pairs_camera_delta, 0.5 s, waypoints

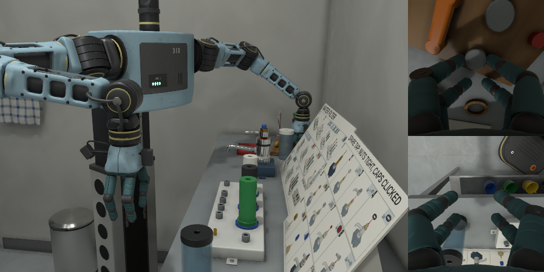R -152 143 717, -1 97 25, 15 -24 96, 46, tips 19 -31 131, 19 31 131, -19 31 131, -19 -31 131. L 413 62 1530, 0 97 25, 99 -4 13, 25, tips 19 20 131, 19 -21 131, -19 -14 129, -19 16 130. Base. Camera 464, 0 -97 -24

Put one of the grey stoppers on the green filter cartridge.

R: position x=+1 y=+0 z=+0 grip=+1 thumb thumb_x=+0 thumb_y=+0 thumb_z=+0 index index_x=+0 index_y=+0 index_z=+0 middle middle_x=+0 middle_y=+1 middle_z=+0 ring ring_x=+0 ring_y=+0 ring_z=+0 | L: position x=+0 y=-13 z=-4 rotation rx=+0.0 ry=+0.0 rz=+0.2 grip=-16 thumb thumb_x=+0 thumb_y=-12 thumb_z=-3 index index_x=+0 index_y=+17 index_z=-5 middle middle_x=+0 middle_y=+9 middle_z=-3 ring ring_x=+0 ring_y=-12 ring_z=-4 | base forward=+0 left=+0 turn_left=+0.0
